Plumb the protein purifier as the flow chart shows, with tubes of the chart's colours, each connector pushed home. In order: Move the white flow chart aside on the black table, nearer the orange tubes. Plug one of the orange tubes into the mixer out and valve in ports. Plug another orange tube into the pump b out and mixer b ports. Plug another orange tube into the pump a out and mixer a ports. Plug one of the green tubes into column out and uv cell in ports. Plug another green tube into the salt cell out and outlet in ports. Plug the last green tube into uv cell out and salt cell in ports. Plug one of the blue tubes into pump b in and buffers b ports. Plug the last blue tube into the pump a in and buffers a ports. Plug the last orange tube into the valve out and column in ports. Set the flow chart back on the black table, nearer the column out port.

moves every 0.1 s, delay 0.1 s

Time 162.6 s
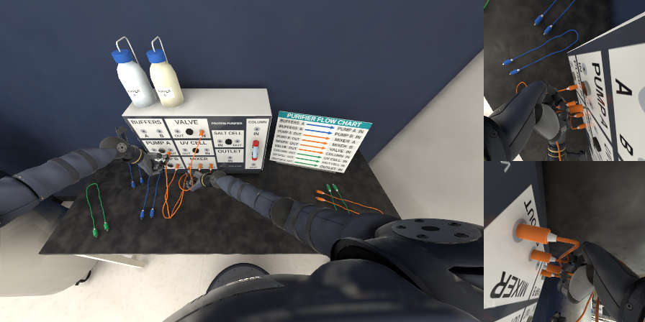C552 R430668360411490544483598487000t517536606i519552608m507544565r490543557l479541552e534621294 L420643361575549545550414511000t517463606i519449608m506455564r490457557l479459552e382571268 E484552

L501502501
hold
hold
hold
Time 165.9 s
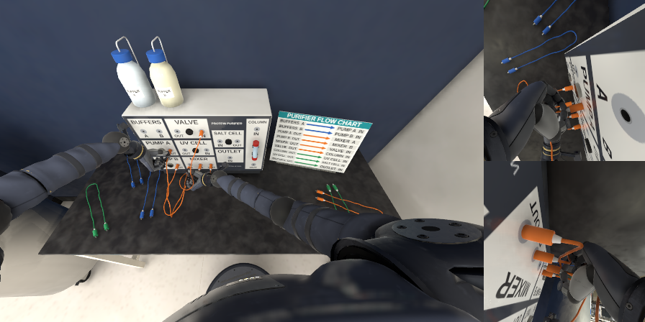C552 R431668362410489543483598489000t517536606i519552608m507544565r490543557l479541552e534620294 L420642364574549545549414513000t516462606i519450608m506455563r490457556l478459551e384571270 E484552

R501499506e499494509
R502499510e497492509
R503498518t501505498i501495497r500500501l500500501e491488512
R504497525t502506498i501494497m500501499r500499500e486485514
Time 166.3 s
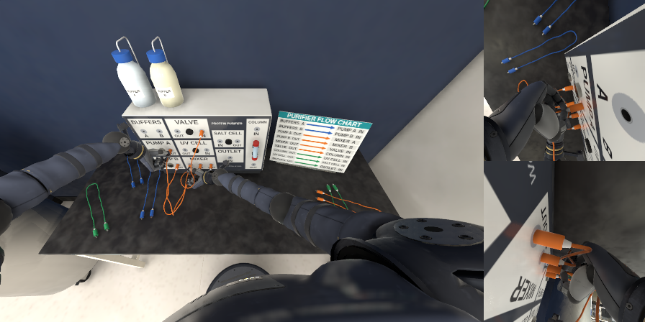C552 R431669365410489543483598489000t516536606i519552608m507544565r490543557l479541552e533617298 L420642365574549546549414512000t516462606i519450608m506455563r490457556l478459551e384571270 E484552

R504496524t502506498i501493497r500500499l500500499e489488512 Li502507495
R505496519t502507497i501492497m500501498 Lt501496498i501504497m500500501r500500501l500500501
R505496516t503508497 Lt501495498i501505497m500500503r500501502l500500502
R505496511t503509496i502491496r500501499 L500502500t501495497
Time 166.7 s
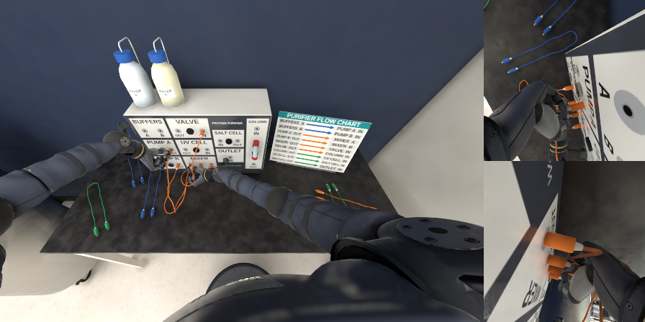C552 R431669368410490542483598488000t515536606i519552607m507545563r490542557l478541551e531616301 L421641366574549546549414512000t517462607i519450608m506455563r490457557l478459551e384571272 E484552

R504497503e511499506 L500502500499500500500
R501498496e512499505 Lm500500502r500500501l501501501
R500499494e507500502 L500501499i501505497l501501501
Re503501500 Lt501495498
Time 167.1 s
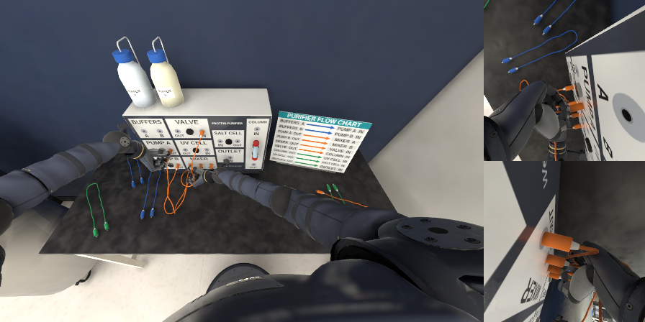C552 R431668365411489544483598489000t516536606i519552608m507545563r490543556l478541551e535616301 L421642364575549545549414513000t517462607i519450608m506456566r490458559l479459553e384571270 E484552

Rt502508496
hold
R500500497 L500499500t501496498m500500499 E498500
Rt502509495 Lr500500499l500499499 E482500
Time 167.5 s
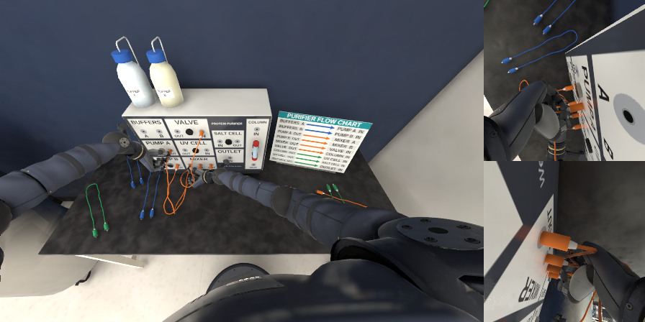C552 R431668365410489543483598489000t517536607i519551608m507545563r490543556l478541551e535616301 L421642364574549545549414513000t517462607i519450608m506456567r490458559l479460554e384571270 E484552

E455500
E431500
E425500
E442500
